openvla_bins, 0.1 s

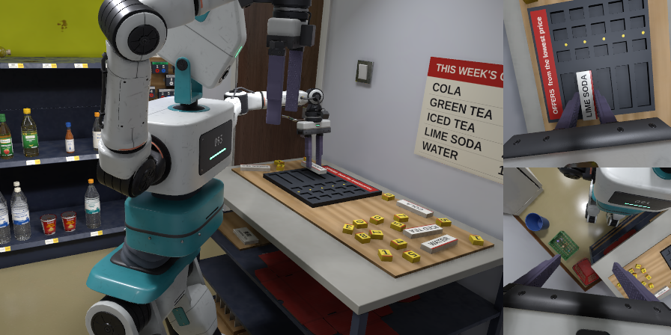R 60 -108 848, -5 95 31, 31 -28 91, 128. L 242 -15 1737, 3 98 19, -87 12 -48, 35. Base. Camera 584, 5 -95 -31

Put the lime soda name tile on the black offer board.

128 128 128 128 128 128 255 128 129 128 128 128 128 50 128 128 128
